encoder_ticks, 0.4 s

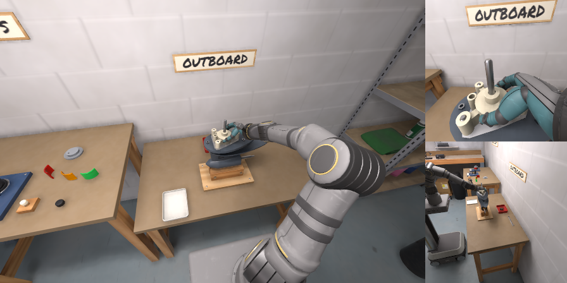R joints 62 30 48 106 57 26 -41, 566 -31 305, 18 71 -68, 97 -26 0, 61, tips 13 4 105, 18 77 105, 3 79 105. Torso joints 540. Base. Head -12 44. Camera 20 141 816, 70 -15 -69, -21 -98 0
2749,2393,2594,3257,2693,2340,1587,61,13,4,105,18,77,105,3,79,105,540,0,0,2048,1912,2549

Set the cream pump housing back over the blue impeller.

2750,2409,2596,3259,2697,2329,1570,46,15,34,100,17,58,105,3,69,105,540,0,0,2048,1913,2548
